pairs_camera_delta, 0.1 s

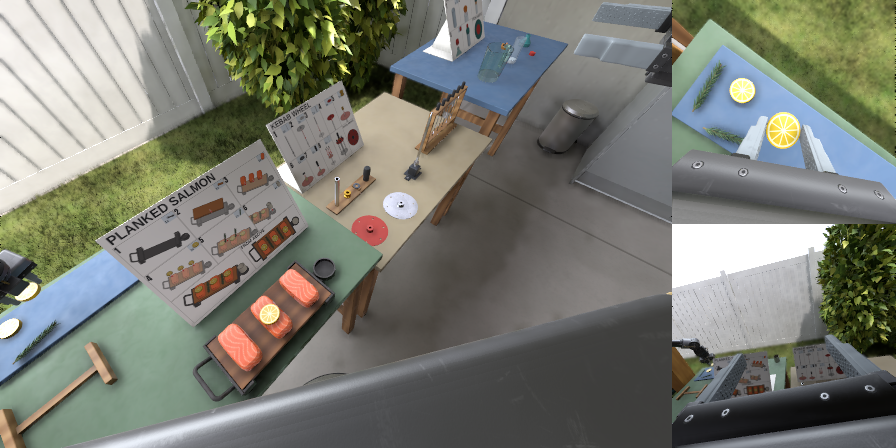R 343 -255 355, -79 -45 41, 60 -67 44, 110. L -745 158 650, -36 44 82, 31 -78 55, 45. Base. Camera 726, 0 -58 -82

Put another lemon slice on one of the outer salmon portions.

R: position x=+0 y=+0 z=+0 | L: position x=+34 y=-12 z=-49 rotation rx=+0.0 ry=+0.6 rz=+0.8 grip=-2
